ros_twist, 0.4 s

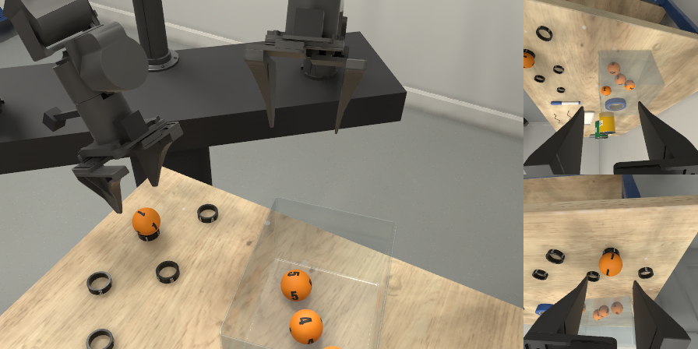R 341 -52 74, 35 31 -88, -65 76 1, 63. L 395 169 199, 54 -22 -81, 38 92 1, 75. Camera 875 12 564, -73 16 -67, 21 98 0

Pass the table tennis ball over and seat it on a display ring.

right_twist: {linear: {x: -0.039, y: -0.035, z: 0.093}, angular: {x: -0.01, y: 0.00, z: 0.00}}
right_gripper: {position: 0.075}
left_twist: {linear: {x: 0.000, y: 0.000, z: 0.000}, angular: {x: 0.00, y: 0.00, z: 0.00}}
left_gripper: {position: 0.075}
